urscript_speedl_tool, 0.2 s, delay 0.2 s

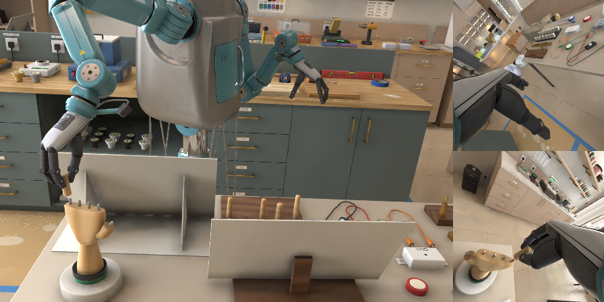R -318 413 779, -2 100 -3, -58 -3 -81, 6, tips 16 37 124, 25 59 125, 7 56 125. L 319 409 1488, 0 100 0, -92 0 38, 96, tips 15 12 123, 21 -106 124, 4 -106 125. Base. Camera 686, 2 39 92, 100 -5 0

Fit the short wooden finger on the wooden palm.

speedl(in_tool([-0.003, -0.015, 0.018, -0.20, -0.02, 0.02]), a=5) # right
rq_move(255) # right
set_thumb([0.000, 0.000, 0.000]) # right
set_index([-0.001, -0.006, -0.003]) # right
set_middle([0.000, 0.000, 0.000]) # right
speedl(in_tool([0.000, 0.000, 0.000, 0.00, 0.00, 0.00]), a=5) # left
rq_move(0) # left
set_thumb([0.000, 0.000, 0.000]) # left
set_index([0.000, 0.000, 0.000]) # left
set_middle([0.000, 0.000, 0.000]) # left
set_base([0.000, 0.000, 0.00])
